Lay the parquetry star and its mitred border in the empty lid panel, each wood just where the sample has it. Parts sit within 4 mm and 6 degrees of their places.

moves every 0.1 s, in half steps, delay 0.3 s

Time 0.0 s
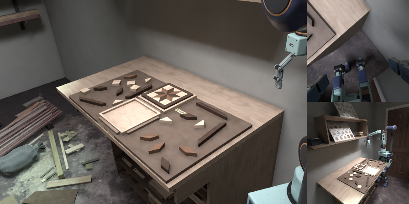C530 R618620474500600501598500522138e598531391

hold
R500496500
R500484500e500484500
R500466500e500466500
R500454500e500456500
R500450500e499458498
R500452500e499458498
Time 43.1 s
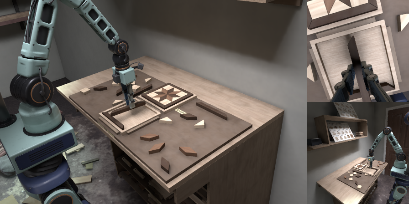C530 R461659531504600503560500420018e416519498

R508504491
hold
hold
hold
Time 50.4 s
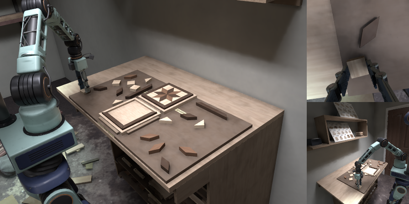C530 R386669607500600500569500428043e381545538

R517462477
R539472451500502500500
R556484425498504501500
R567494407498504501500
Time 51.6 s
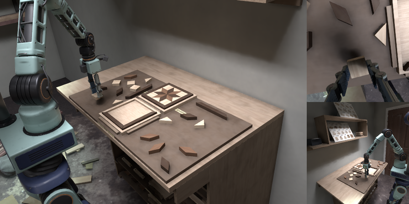C530 R412659571500600500566500425043e395523515

R576500395498504501500
R576500398498504501500
R574502399497504499500
R570506403497504499500
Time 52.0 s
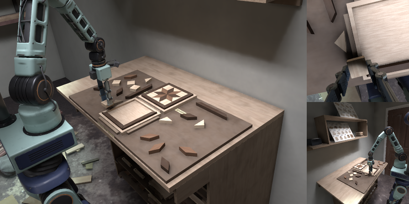C530 R431659546500600500564500423043e403518504

R560506416499504498500
R543504441
R524504468
hold
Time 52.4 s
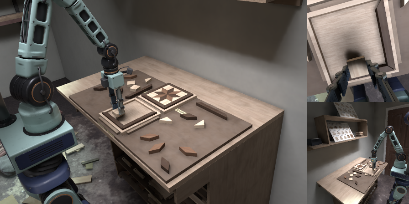C530 R446660524499600500561500421043e411516495

R502502499
R500500500
hold
hold
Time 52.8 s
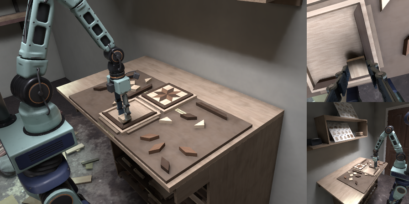C530 R453661516500600500560500420043e414516493

R500504500
R500508500
R500510500
R500508500
R499510498
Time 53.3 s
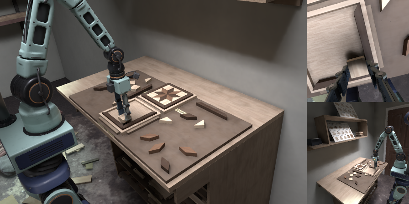C530 R453661516500600500560499420043e414516493

R500510496
R500510496
R501508497
hold
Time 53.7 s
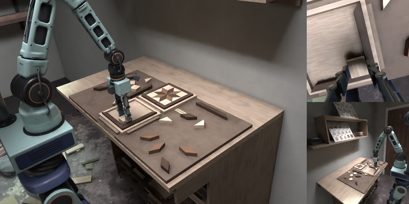C530 R453663515500600499561499420043e416517494

hold
hold
R500500500500500500510
R500500500500500500506
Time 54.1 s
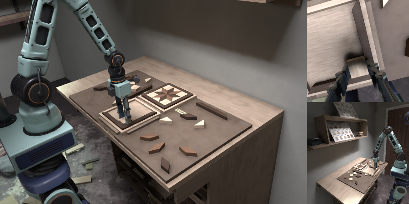C530 R453665515500600500560500420043e417518495

hold
hold
hold
hold
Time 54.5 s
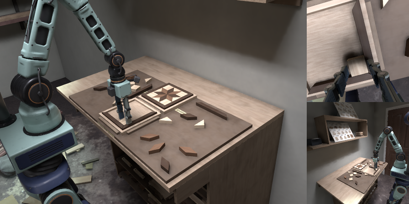C530 R453665515500600500560500420049e417518495

R499494498
R503486496
R510482481500494500500
R522482462500488500492
R539488435500480500500e512496468
R552494413500472500500e522500462
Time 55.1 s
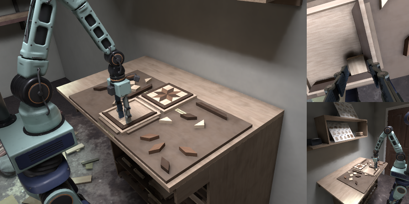C530 R453663514500600500561500421049e416517494

R559498400500468500500
R561500397500466500500
R560500395498466501500
R559500398498466501500
